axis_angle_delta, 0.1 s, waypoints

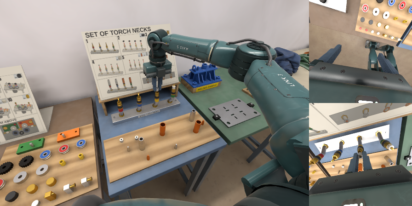R 578 -257 956, 0 0 -100, -2 -100 0, 14. L 314 364 1067, 0 0 -100, 0 -100 0, 110. Base. Head -24 41. Camera 106 -34 1315, 69 -31 -65, -41 -91 0

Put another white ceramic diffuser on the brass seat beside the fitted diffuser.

right position: 0.0 0.0 -0.8; rotation: -0.52 -0.76 0.40 0.4; gripper: 0.8
left position: 0.0 0.0 0.0
base: 0.0 -0.1 0.0
head: 0.4 0.0
